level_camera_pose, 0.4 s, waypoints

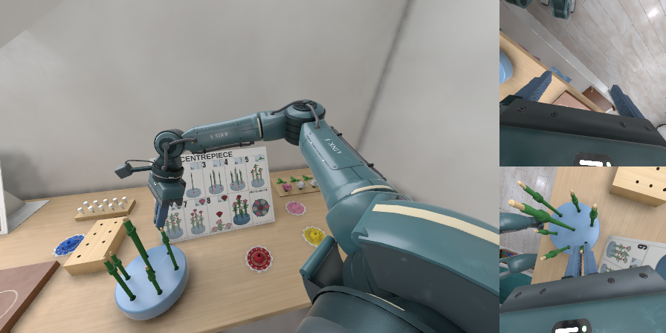R -234 336 306, -28 93 -25, -67 0 75, 7. L -453 288 -89, 0 100 0, -73 0 -68, 110. Base. Head -43 30. Camera 524, 0 50 87, 100 0 0
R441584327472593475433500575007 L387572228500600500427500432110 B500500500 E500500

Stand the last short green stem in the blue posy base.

R441587326472593475434500575000
